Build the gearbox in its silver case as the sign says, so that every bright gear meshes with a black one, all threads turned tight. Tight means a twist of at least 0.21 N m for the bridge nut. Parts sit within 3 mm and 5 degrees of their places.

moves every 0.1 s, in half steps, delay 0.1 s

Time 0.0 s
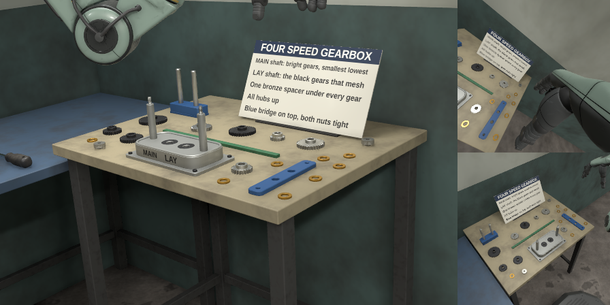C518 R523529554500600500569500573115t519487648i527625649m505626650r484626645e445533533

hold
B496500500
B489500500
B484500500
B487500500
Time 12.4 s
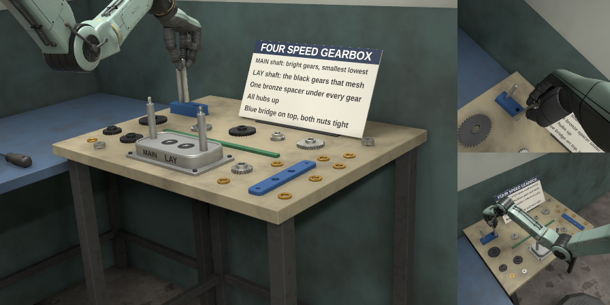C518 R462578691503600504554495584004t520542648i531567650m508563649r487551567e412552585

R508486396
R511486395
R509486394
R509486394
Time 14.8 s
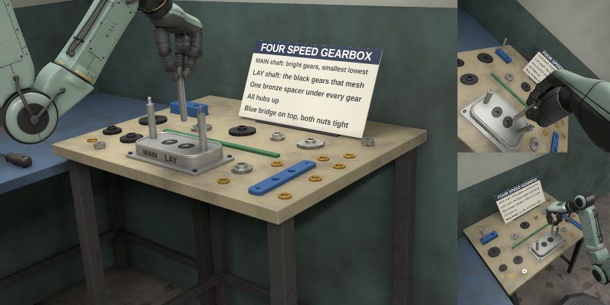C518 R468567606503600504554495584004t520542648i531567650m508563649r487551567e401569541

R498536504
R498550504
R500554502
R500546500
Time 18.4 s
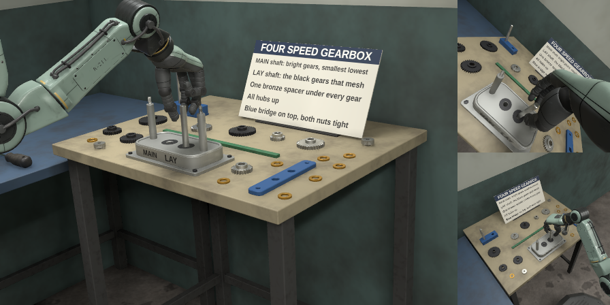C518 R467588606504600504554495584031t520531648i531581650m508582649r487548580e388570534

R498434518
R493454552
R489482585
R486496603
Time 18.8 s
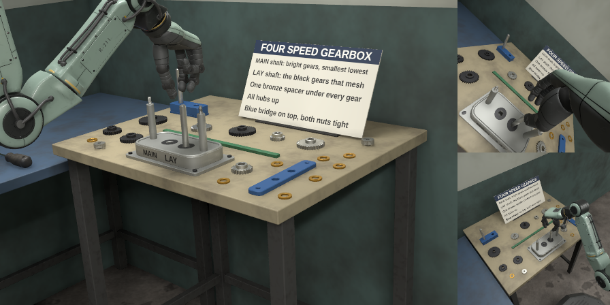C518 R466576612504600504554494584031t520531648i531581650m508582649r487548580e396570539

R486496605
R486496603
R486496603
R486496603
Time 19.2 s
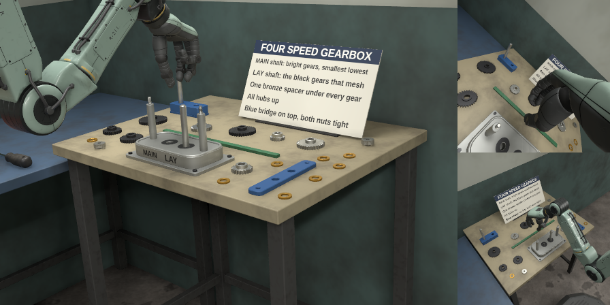C518 R463575635504600503554495584031t520531648i531581650m508582649r487548580e403568551

R488496603
R488496605
R486496605502500502500
R486496603
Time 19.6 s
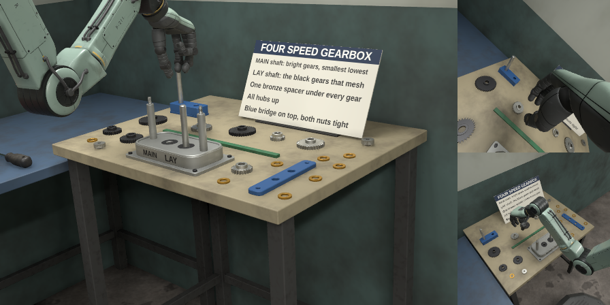C518 R460574658504600503554496584031t520531648i531581650m508582649r487548580e407563566

R488496603
R488496603
R486498603
R486498603
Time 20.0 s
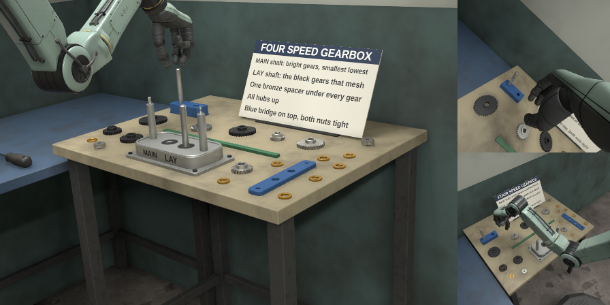C518 R457573681502600503554496584031t520531648i531581650m508582649r487548580e410555582

R488496603
R490496601
R488498595
R497510574
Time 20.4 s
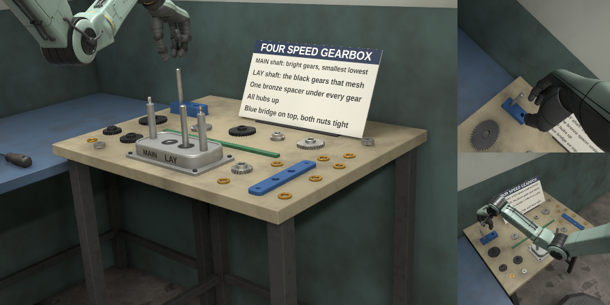C518 R454573704502600503554497584031t520531648i531581650m508582649r487548580e412543598

R505522549
R514530525
R517530510
R512520501
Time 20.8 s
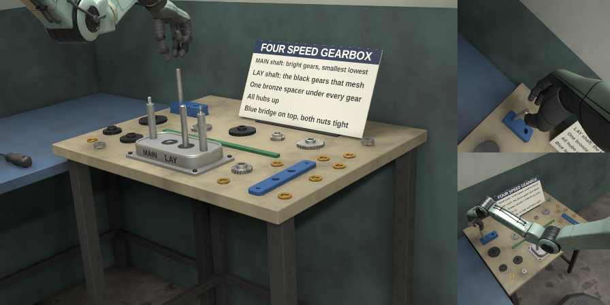C518 R454576716503600503554496584031t520531648i531581650m508582649r487548580e413534606

R506508499502500500500
R502502498
hold
R500502500
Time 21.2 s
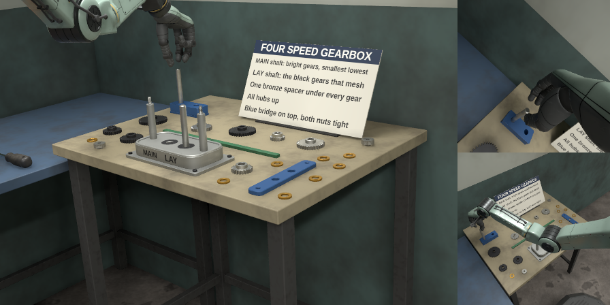C518 R456579716503600504554496584031t520531648i531581650m508582649r487548580e413535606

R500516500
R500530500
R500538500
R500540500
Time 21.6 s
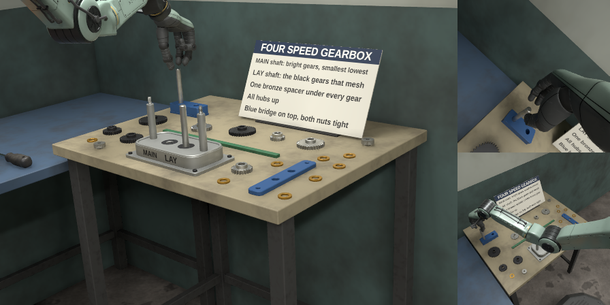C518 R456582716503600504554496584031t520531648i531581650m508582649r487548580e413535606

R500532500
R500522500
R500512498
hold
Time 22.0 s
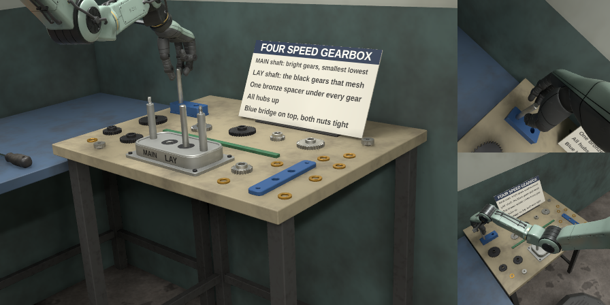C518 R456590717502600504554496584031t520531648i531581650m508582649r487548580e413535605

hold
hold
Rt500501500i500498500
R500500500t500504500i500495500m500496500
Ri500495500
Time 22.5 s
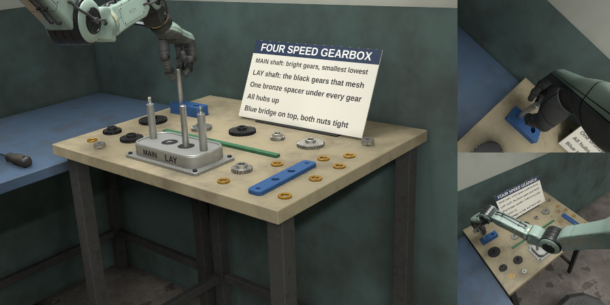C518 R456590716503600504554495584030t520532648i531580650m508582649r487548580e413536605

Rt500504500i500495500m500496500
Rt500503500i500495500m500496500
Rt500503500i500495500m500496500
Rt500503500i499494500m500496500
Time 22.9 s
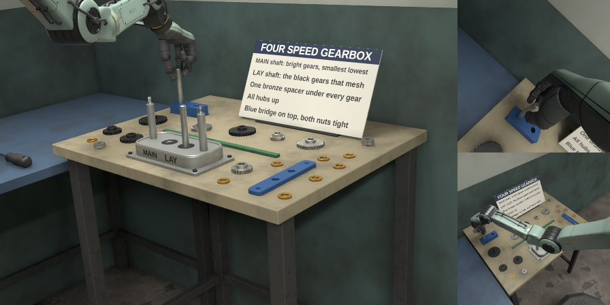C518 R456590716503600504554495584019t520537648i531573650m508576649r487548580e413536605

Rt499504500i499494500m500496500
Rt499504500i500494499m500496500
Rt500504500i500494499m500496500
Rt500504500i500495500m500496500
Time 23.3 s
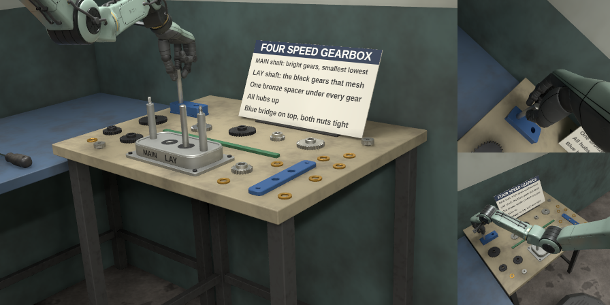C518 R456590716503600504554495584008t519541649i531566650m508571649r487548580e413536605

Rt500501500i500501500m500501500
Rt500504498i499500499m500499499r500500499
Rt501508497i499498498m500497498r500500496
Rt501509497i499496499m500495498
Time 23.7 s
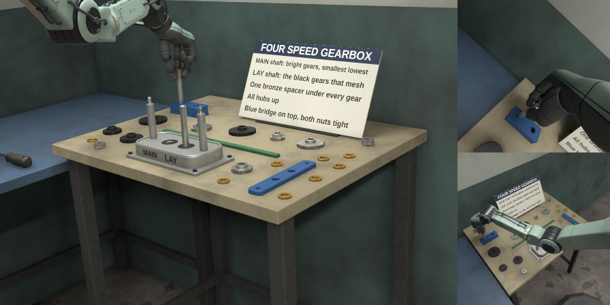C518 R456590716503600504554496584006t519543648i530564649m508571649r487548578e413536605

Rr500500496
Rr500500497
Rm500495498r500500497
Rr500501497
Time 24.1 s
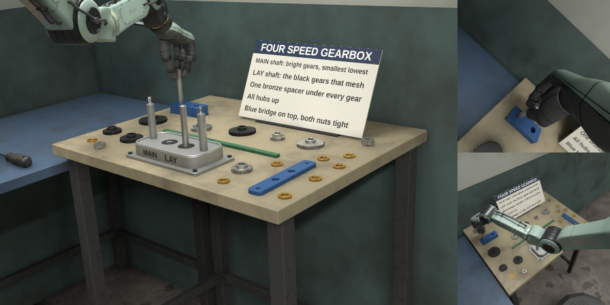C518 R456590716503600504554495584005t520543648i530564650m508570649r487549574e413536605

hold
R500496500r500501497
R500492500
R500486500r500501497
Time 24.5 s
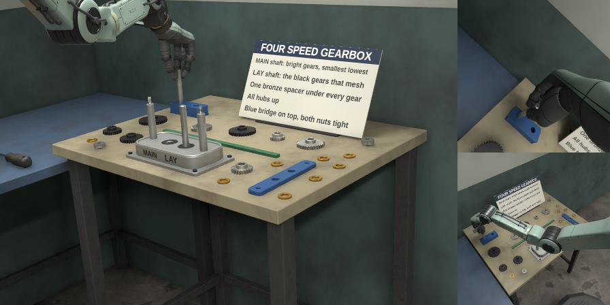C518 R456590716503600504554496584005t520543648i530563650m508570649r487550570e413536605

R500478500
R498470498
R495462493r500501499
R480464478
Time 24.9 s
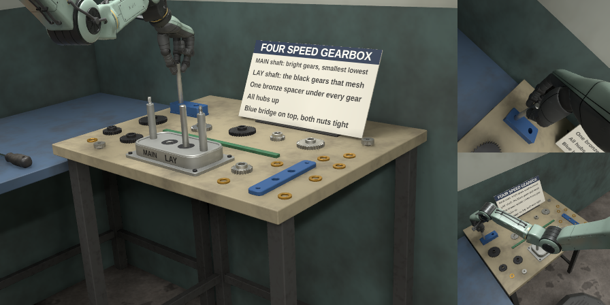C518 R456585716503600504554495584005t520543648i530563650m508570649r487551568e413536605

R470472459
R474480437
R486484422
R497488409
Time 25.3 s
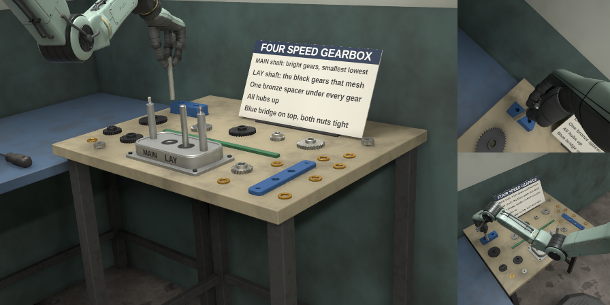C518 R450579706503600504554495584005t520543648i530563650m508570649r487551567e410544598

R506486400
R511486395
R511486393
R511486395
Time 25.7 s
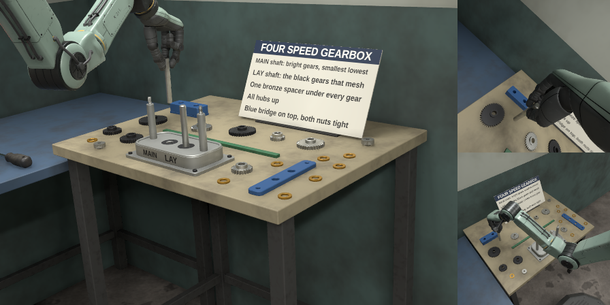C518 R451576683503600505554494584005t520543648i530563650m508570649r487551567e407555583

R512486395
R512488395
R512488395
R511486395
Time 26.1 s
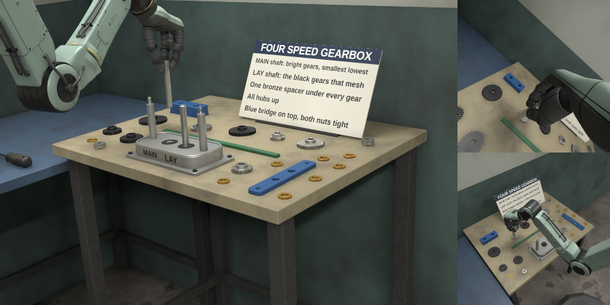C518 R454573660503600505554494584005t520543648i530563650m508570649r487551567e405563567

R511486395
R512486395
R512486395
R512486397
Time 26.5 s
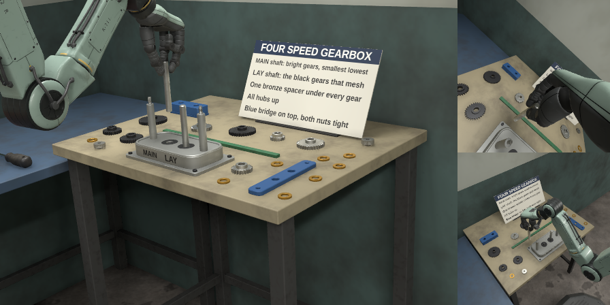C518 R456570637503600505554494584005t520543648i530563650m508570649r487551567e402567554

R510488402
R508490422
R507494446
R505498470
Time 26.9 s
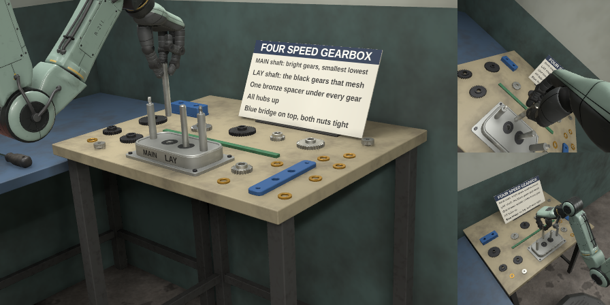C518 R457567618503600505554495584005t520543648i530563650m508570649r487551567e398569544

Rt500507498m499494498
hold
hold
hold
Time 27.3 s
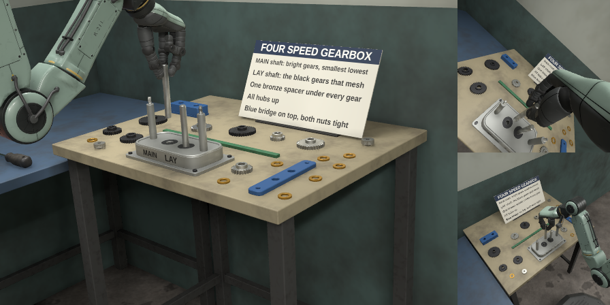C518 R458567615503600504554495584004t519543648i530563650m508569650r487551567e397569542

hold
hold
hold
hold
hold
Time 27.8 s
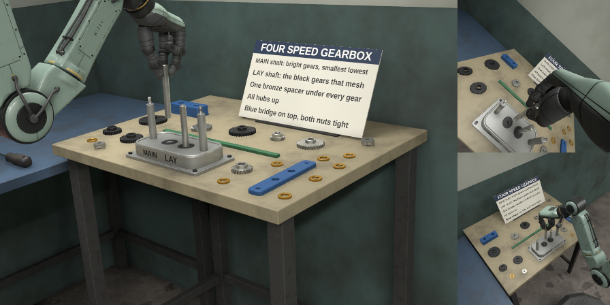C518 R458567615503600504554496584004t519543648i530563650m507569650r487551567e398569542

R498516502
R495536506
R495550506
R498556504
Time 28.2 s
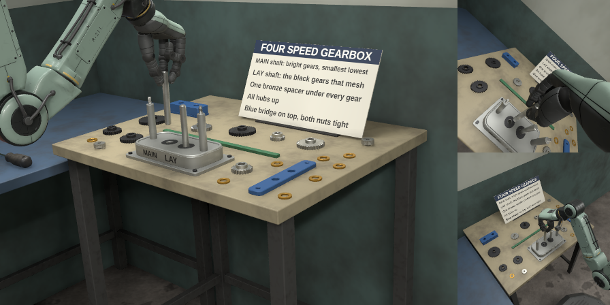C518 R457573616502600504554496584004t519543648i530563650m507569650r487551567e395570540

R498548502
R500532500t499508498
R500522500
R500518500
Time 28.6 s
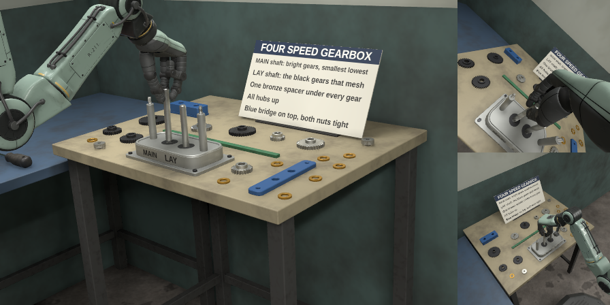C518 R457583617502600504554496584004t519543648i530563650m507569650r487551567e390570535

R500510500
hold
hold
R498504496504500500500
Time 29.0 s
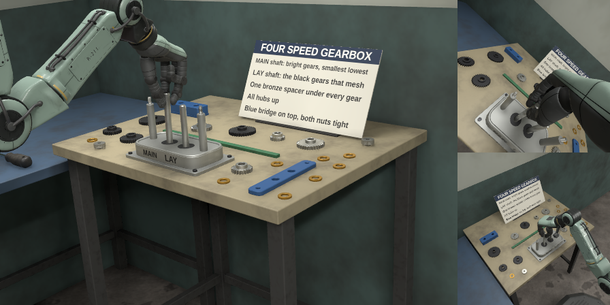C518 R457584617503600504554496584004t519543648i530563650m507570650r487551567e389570535

R499512494506500499500
R499516494
R498516498
R500516500
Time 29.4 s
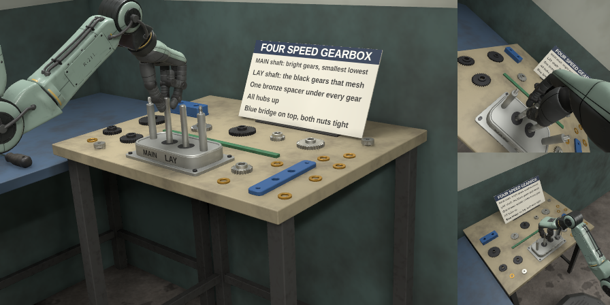C518 R457587616503600506554493584004t519543648i530563649m507570650r487551567e387570532

R502516500
hold
hold
R500502500
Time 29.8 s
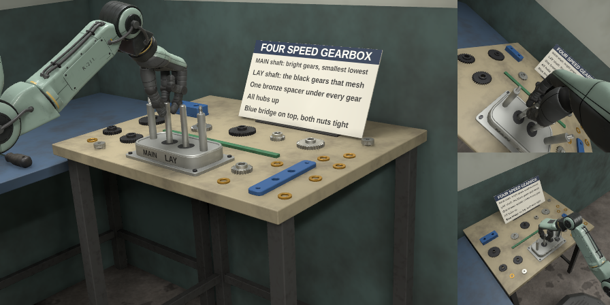C518 R457590616503600506554493584004t519543648i530563649m507570650r487551567e385570531

hold
Rt499506499m500495498
Rt500502500i500499500m500498500
Rt500499500i500501500m500501500
hold
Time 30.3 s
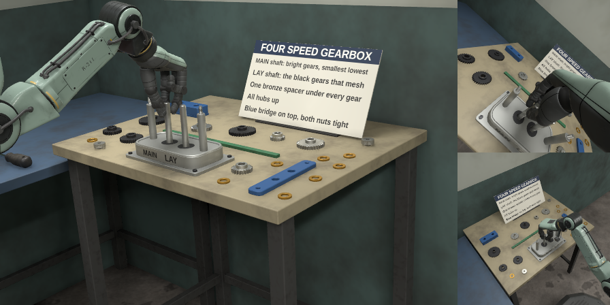C518 R457589616503600506554493584005t519543649i530563650m507570650r487551567e385570531

Ri500501500m500501500
Rt500499500i500502500m500501500
Rt500497500i500504500m500503500
Rt500493500i501511501m500507500r500499503
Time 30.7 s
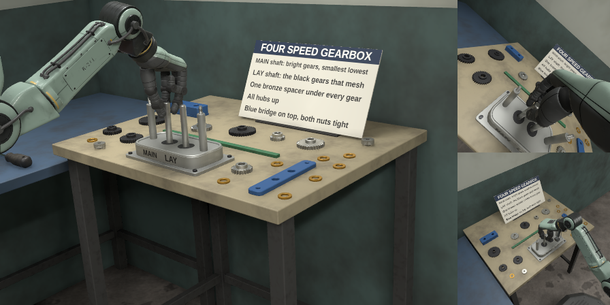C518 R457590616503600506554493584008t519541649i530565650m507572650r487551567e385570531

Rt501490500i500515500m500510500r500497507
Rr500497508
Rt500496500m501503500r500499507
Rt500499500r500500505
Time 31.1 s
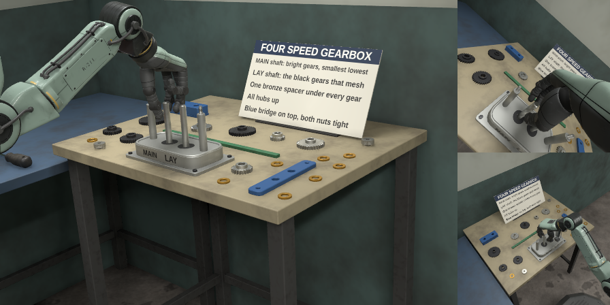C518 R457590616503600506554493584030t519532649i530580650m508582650r487548575e385570531

hold
Rr500500502
R500498500
R500486500
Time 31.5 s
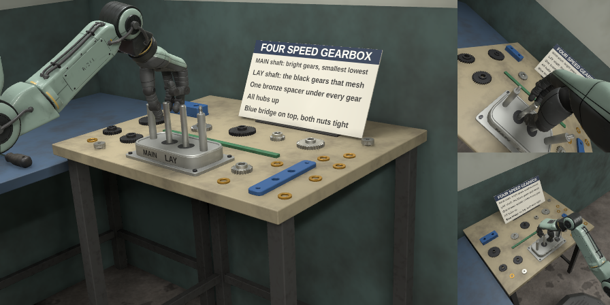C518 R457590616503600506554493584031t519531649i530581650m508581650r487548579e385570531

R500470502
R493458505
R485452511
R470460523
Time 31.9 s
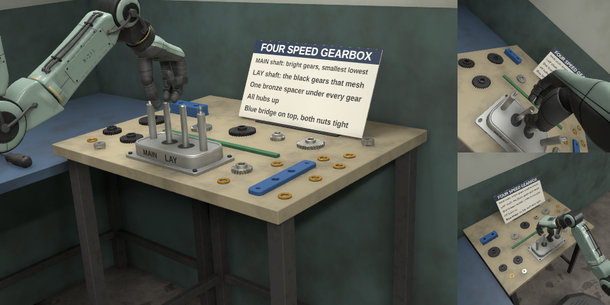C518 R456582617503600507554493584031t519531649i530581650m508581650r487548580e387570533

R456472534
R461482530
R474488520
R489496509
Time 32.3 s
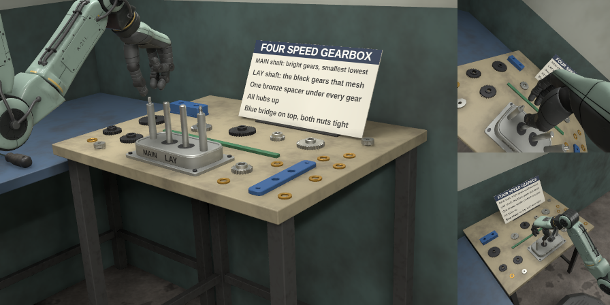C518 R448577623504600506554493584031t519531649i530581650m508581650r487548580e389570536

hold
R500500500
hold
hold
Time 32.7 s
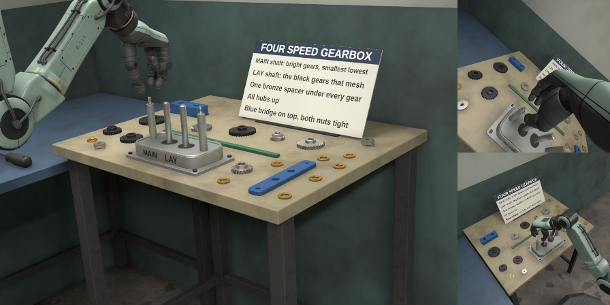C518 R447576623503600506554493584031t519531649i530581650m508581650r487548580e390570536

Rt500495501i500507502m499496497
Rt500482503i497521504m498481483
Rt500469502i494530502m498475465
Rt500467499i491530498m500479453
Rt500475496i493522495m501491461
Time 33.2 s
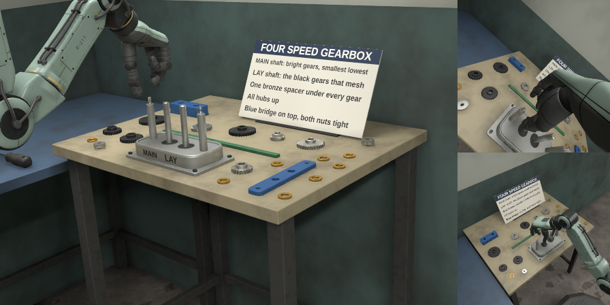C518 R447576623503600506554493584051t519512652i527603653m507561630r487548580e390570536

Ri497513497
Ri498505498m501500492
hold
R498500502t501502501i499499500
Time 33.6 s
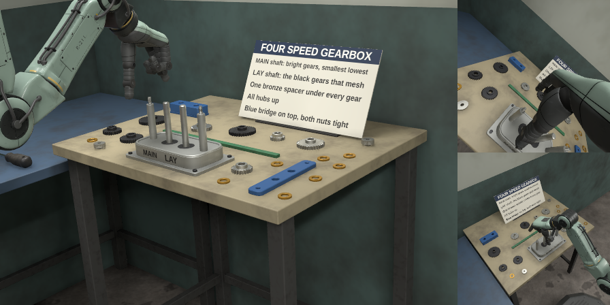C518 R447576623503600506554493584081t519488648i521624649m508553591r487548580e390570536

R487506507500496502500t500506501i499499500
R474516516500494502500t500509501i499497500
R457528528500490504500t500511501i500494500
R442538538499486506500t500508500i500494499
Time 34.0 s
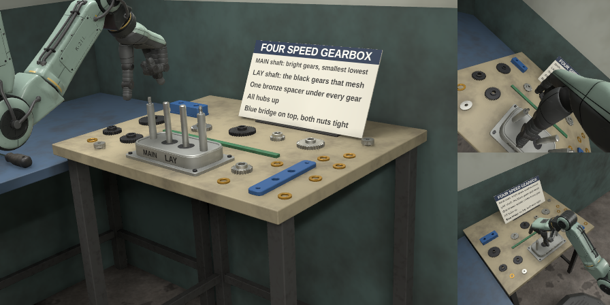C518 R444578625502600506552494585073t519492648i519616651m508553590r487548580e389570536

R431544543499484506500t500506499
R427546545499484506500t500504499
R427546547501484506500t500507500i500497499
R427546547501482508500t500508499i500493500
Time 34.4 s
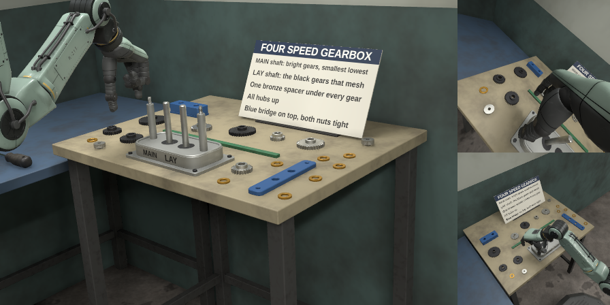C518 R427589636497600505541497591058t519504649i520609650m508552590r487548580e388570534

R427548547499482508500t500509494i500490495
R429546549499484506500t500509488i500490489
R429544547501484506500t501509485i501491485
R435544544501484508500t502506487i502492486
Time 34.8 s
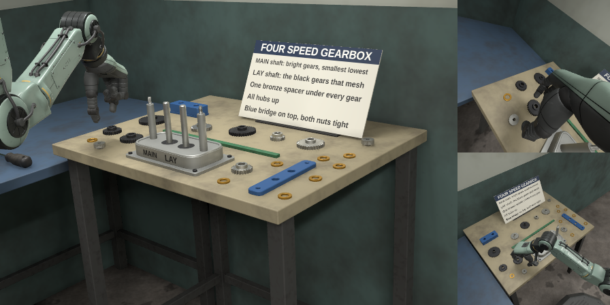C518 R411599647492600503529499596038t520517640i520595642m508553590r487548580e388570537

R458542536501490506500t502507491i502491491
R481540530502494504500t501508496i501491497
R498536522t500504498i500497499
R507528515t500503500i500497500
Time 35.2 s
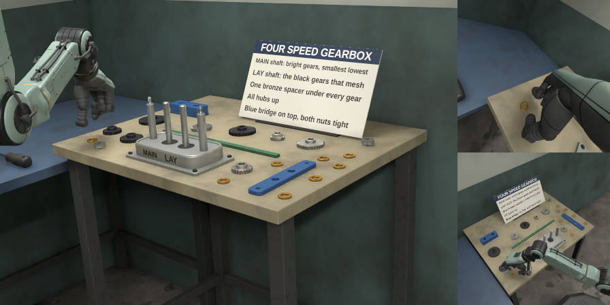C518 R403609654488599502521501598023t522526629i522584631m508552590r487548580e389570541

R507514507t500499500i500498500
R504502502t500502500
Rt500501500
R500500500t501503499i501497499m500500498r500500499
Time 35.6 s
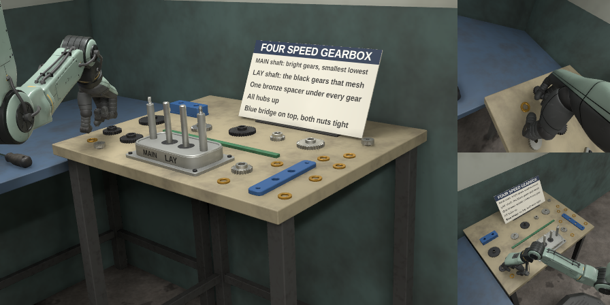C518 R404611656488599503522500598020t522528629i523582631m508552590r487548580e389570541

R498502502t500501500i500499500m500500499r500500501
R493512507r500500501
R487522513t500501500i500501500m500500501
R487530513i500501500
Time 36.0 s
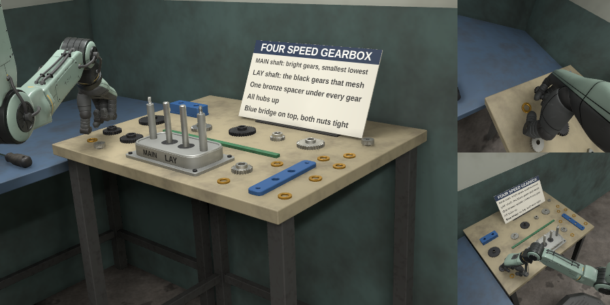C518 R403613657488599503522500598018t522529629i523581631m508552589r487548580e389570542

R489534509
R494528503
R498520500
R500510500
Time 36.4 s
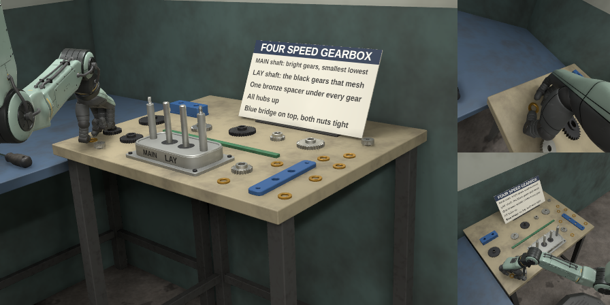C518 R401620658488599503522500598017t522531629i523581630m508552590r487548580e389570542

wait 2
Rt500501500i500498500
Rt500505500i500495500
hold
Ri501495500
